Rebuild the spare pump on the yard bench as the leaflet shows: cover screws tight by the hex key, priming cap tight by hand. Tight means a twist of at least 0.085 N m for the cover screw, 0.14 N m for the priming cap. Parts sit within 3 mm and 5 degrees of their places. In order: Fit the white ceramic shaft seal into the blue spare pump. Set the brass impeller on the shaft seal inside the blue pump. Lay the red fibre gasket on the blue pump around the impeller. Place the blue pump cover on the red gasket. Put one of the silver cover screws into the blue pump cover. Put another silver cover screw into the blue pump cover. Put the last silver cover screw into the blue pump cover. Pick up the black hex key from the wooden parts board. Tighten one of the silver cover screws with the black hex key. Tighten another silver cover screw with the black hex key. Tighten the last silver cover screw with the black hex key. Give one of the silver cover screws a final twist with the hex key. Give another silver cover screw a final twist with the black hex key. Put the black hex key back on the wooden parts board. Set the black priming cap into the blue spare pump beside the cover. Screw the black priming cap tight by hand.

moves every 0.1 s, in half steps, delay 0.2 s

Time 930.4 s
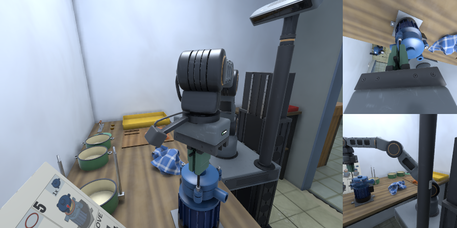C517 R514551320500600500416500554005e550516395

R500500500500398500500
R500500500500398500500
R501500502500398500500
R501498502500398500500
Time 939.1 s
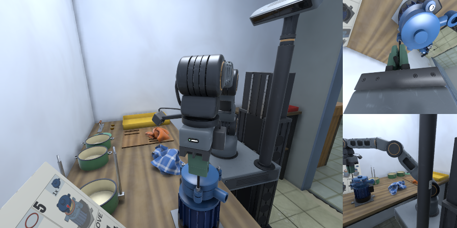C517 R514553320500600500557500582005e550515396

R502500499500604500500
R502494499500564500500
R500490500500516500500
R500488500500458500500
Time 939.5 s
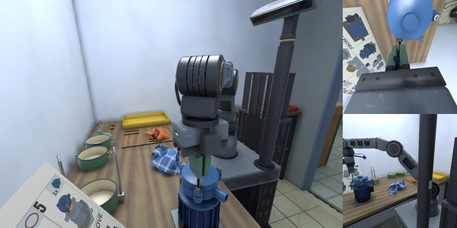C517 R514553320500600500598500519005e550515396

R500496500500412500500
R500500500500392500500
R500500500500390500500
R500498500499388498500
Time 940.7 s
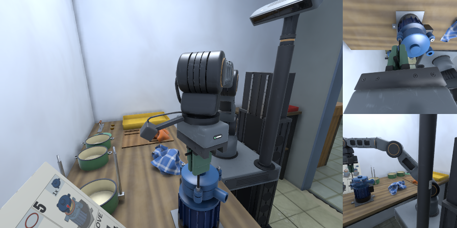C517 R514552320500600500438500578005e550516395

R502500499500388500500
R500498500500388500500
R500500500500388500500
R501500502499388498500
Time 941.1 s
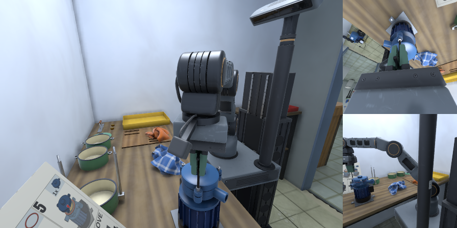C517 R514552320500600500400500506005e550516395

R501500502500388500500
R500500500500390500500
R500500500500394500500
R500500500500420500500
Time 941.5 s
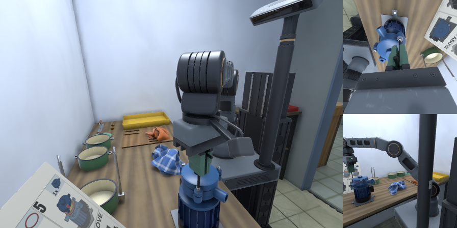C517 R514552320500600500428500430005e550515395

R500500500500452500500
R500506500500476500500
R500510500
R501506502
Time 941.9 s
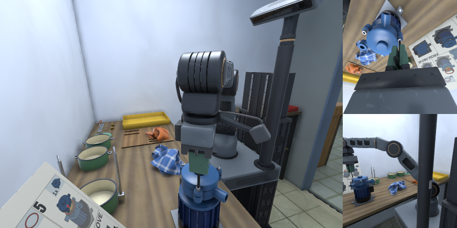C517 R514552320500600500472500404005e550515395

R500504500
hold
hold
R500500500500546500500
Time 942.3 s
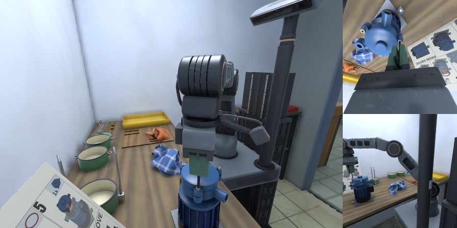C517 R514553320500600500473500404005e550515396

R500500500500592500500
R500500500500610500500
R500500500500610500500
R500500500500612500500
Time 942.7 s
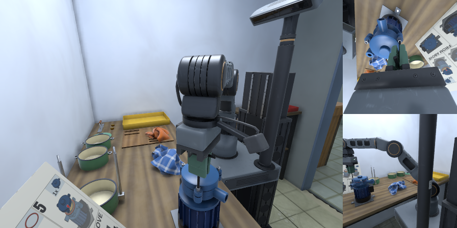C517 R514553320500600500428500431005e550515396

R500500500500612500500
R500500500500610500500
R500500500500610500500
R500500500500612500500
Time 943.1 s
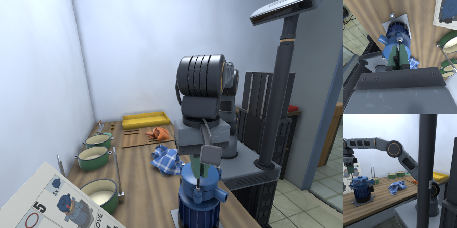C517 R514553320500600500400500507005e550515396

R500500500500612500500
R500500500500612500500
R500500500500610500500
R500500500500612500500
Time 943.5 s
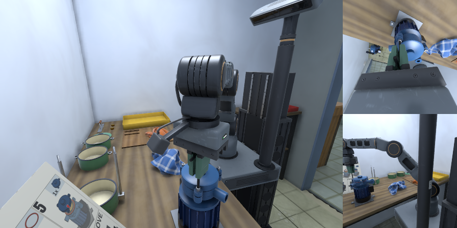C517 R514553320500600500438500578005e550515396

R500500500500612500500
R500500500500610500500
R501500502500612500500
R501500502500612500500
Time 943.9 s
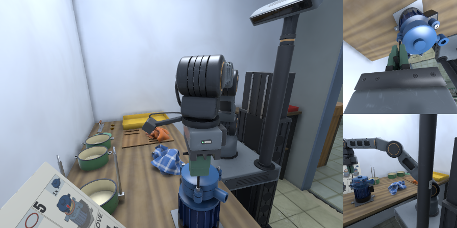C517 R514553320500600500516500599005e550516395

R501500502500612500500
R500500500500610500500
R500500500500604500500
R500494500500566500500
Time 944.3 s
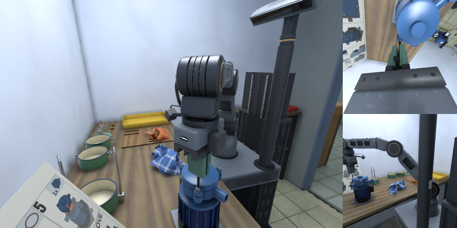C517 R514553320500600500583500555005e550515396

R500488500500516500500
R500488500500458500500
R500496500500412500500
R500500500500392500500
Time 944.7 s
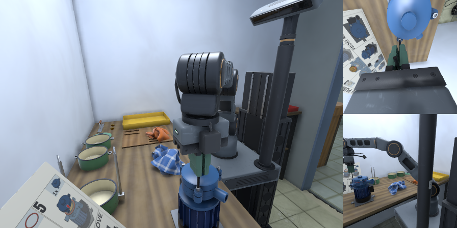C517 R514552320500600500591500541005e550515396

R500500500500390500500
R500500500500390500500
R500500500500388500500
R500500500499388498500
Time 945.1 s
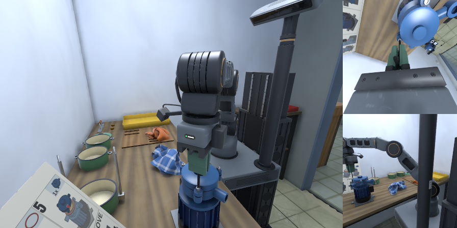C517 R514552320500600500533500594005e550516395

R500500500499388498500
R500500500500388500500
R500498500500388500500
R500498500500390500500
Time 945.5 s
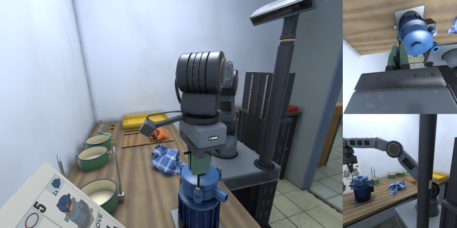C517 R514552320500600500452500588005e550516395

R500500500500388500500
R500500500500388500500
R500500500500388500500
R500500500500388500500
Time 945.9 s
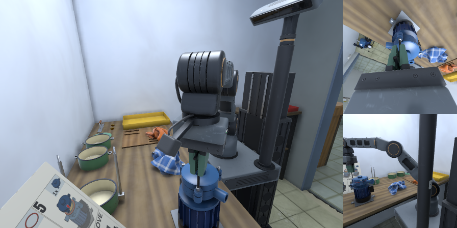C517 R514552320500600500403500524005e550516395

R501500502500390500500
R501500502500390500500
R500500500499388498500
R500500500499388498500
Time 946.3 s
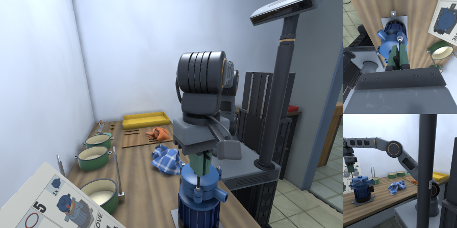C517 R514552320500600500417500445005e550515396

R500500500500394500500
R500498500500418500500
R500500500500450500500
R500506500500478500500
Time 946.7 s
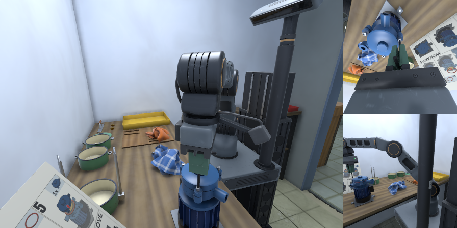C517 R515552320500600500476500403005e550516395

R501510502500494500500
R500508500
hold
hold
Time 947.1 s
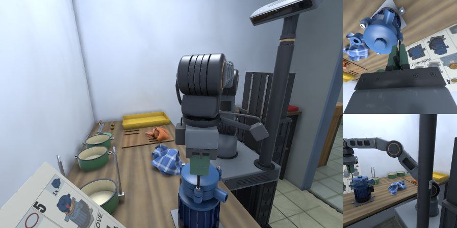C517 R514553320500600500486500401005e550515396

hold
R500500500500546500500
R500500500500592500500
R500500500500610500500
R500500500500612500500
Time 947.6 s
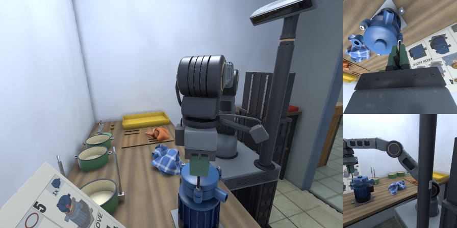C517 R514553320500600500464500407005e550515396

R500500500500612500500
R500500500500612500500
R500500500500610500500
R500500500500610500500
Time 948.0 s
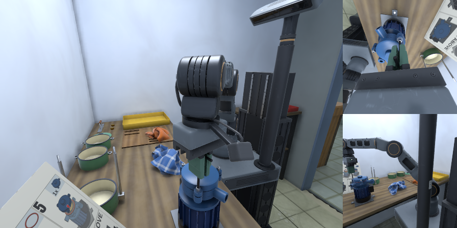C517 R514553320500600500407500464005e550515396

R500500500500612500500
R500500500500612500500
R500500500500612500500
R500500500500610500500
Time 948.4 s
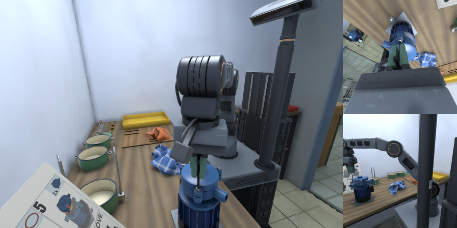C517 R514553320500600500410500544005e550515396

R500500500500610500500
R500500500500612500500
R500500500500612500500
R500500500500612500500
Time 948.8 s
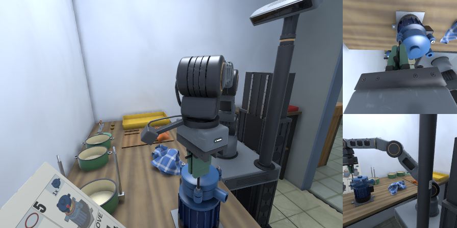C517 R514553320500600500471500596005e550515396

R501500502500612500500
R501500502500612500500
R500500500500612500500
R500500500500606500500
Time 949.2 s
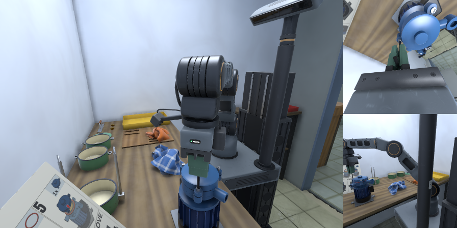C517 R514553320500600500552500586005e550515396

R500494500500564500500
R500488500500516500500
R500488500500458500500
R500496500500412500500
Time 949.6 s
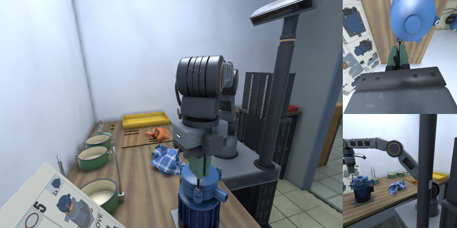C517 R514553320500600500591500542005e550515396

R500500500500392500500
R500500500500390500500
R500500500500390500500
R500500500500390500500
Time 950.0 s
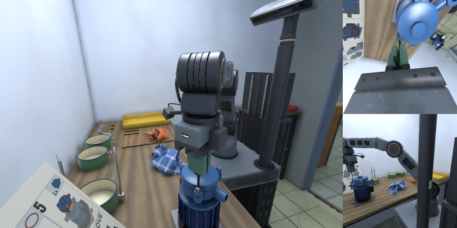C517 R514552320500600500549500587005e550515396

R500500500499388498500
R500500500499388498500
R500500500500388500500
R500500500500390500500
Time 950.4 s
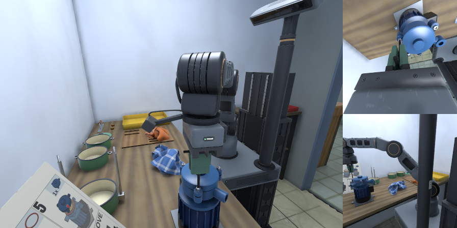C517 R514552320500600500459500591005e550515396

R500498500500388500500
R500500500500388500500
R500500500500390500500
R500500500500388500500
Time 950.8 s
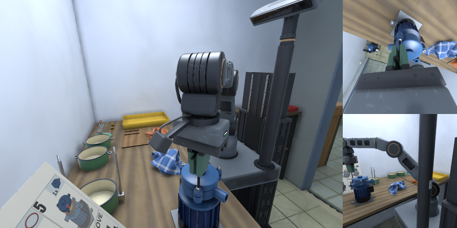C517 R514552320500600500409500541005e550516395

R500500500500388500500
R501500502500388500500
R501498502500388500500
R500498500499388498500
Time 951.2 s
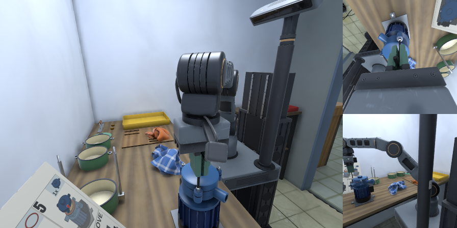C517 R514552320500600500408500460005e550515395

R500500500499388498500
R500500500500394500500
R500500500500420500500
R500500500500452500500
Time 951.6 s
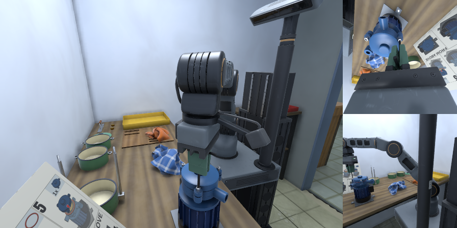C517 R514552320500600500468500405005e550515396

R500506500500478500500
R501510502
R500508500500498500500
hold
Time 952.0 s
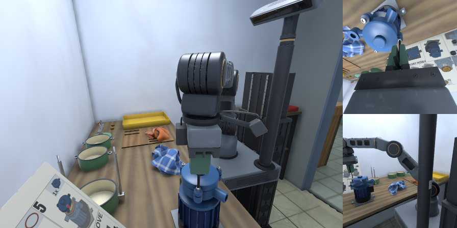C517 R514553320500600500499500400005e550515396

hold
R500500500500546500500
R500500500500592500500
R500500500500610500500
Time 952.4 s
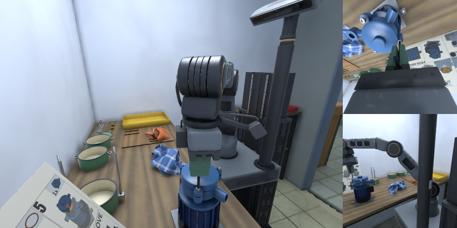C517 R514553320500600500496500400005e550515396

R500500500500612500500
R500500500500612500500
R500500500500612500500
R500500500500612500500
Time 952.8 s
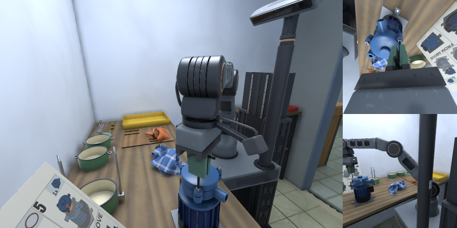C517 R514554320500600500424500435005e550515396

R500500500500610500500
R500500500500610500500
R500500500500612500500
R500500500500612500500
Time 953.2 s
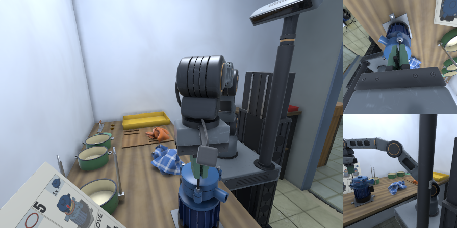C517 R514554320500600500401500511005e550515396

R500500500500612500500
R500500500500612500500
R500500500500612500500
R500500500500612500500
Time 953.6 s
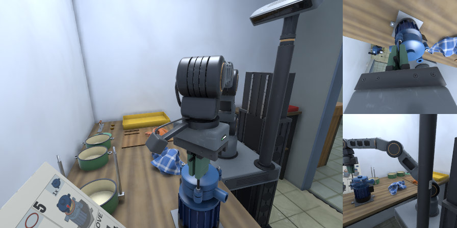C517 R514554320500600500441500581005e550515396

R500500500500612500500
R500500500500610500500
R501500502500612500500
R501500502500612500500
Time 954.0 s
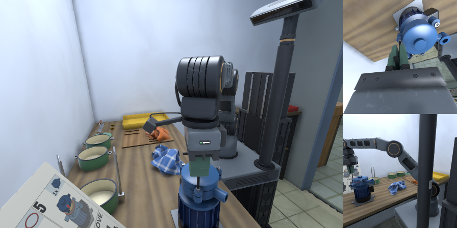C517 R514554320500600500521500598005e550515396

R500500500500604500500
R500494500500566500500
R500488500500516500500
R500488500500458500500
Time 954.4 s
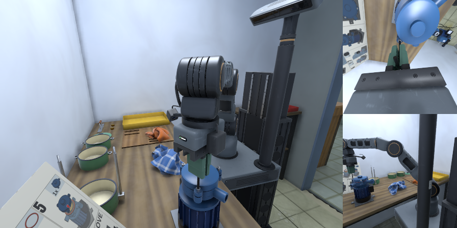C517 R514554320500600500583500556005e550515396

R500496500500412500500
R500500500500392500500
R500500500500388500500
R500500500500388500500
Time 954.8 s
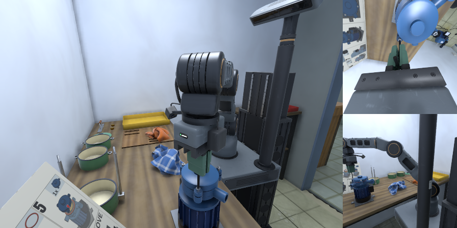C517 R514552320500600500555500583005e550515396

R500500500500388500500
R500500500500390500500
R500500500500390500500
R500500500499390498500
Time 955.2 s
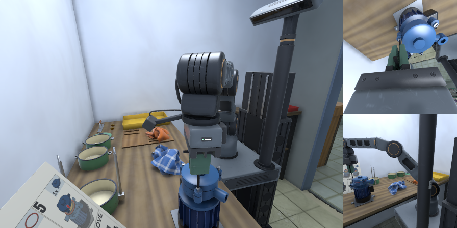C517 R514552320500600500476500597005e550515396

R500498500499388498500
R500498500500388500500
R500500500500390500500
R500500500500388500500
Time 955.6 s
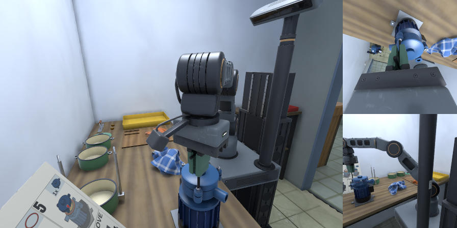C517 R514552320500600500412500548005e550515396

R500500500500390500500
R500500500500398500500
R500500500500412500500
R500506500500446500500
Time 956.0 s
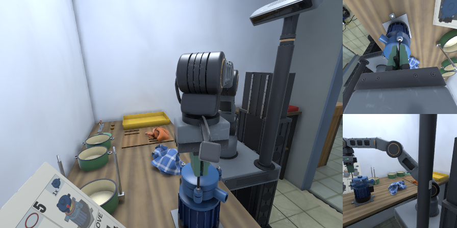C517 R514552320500600500405500468005e550516395

R501512502
hold
hold
R500500500
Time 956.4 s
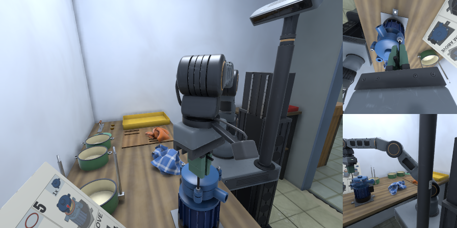C517 R514554320500600500420500440005e550515396

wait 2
R500500500500542500500
R500500500500584500500
R500500500500600500500
R500500500500602500500
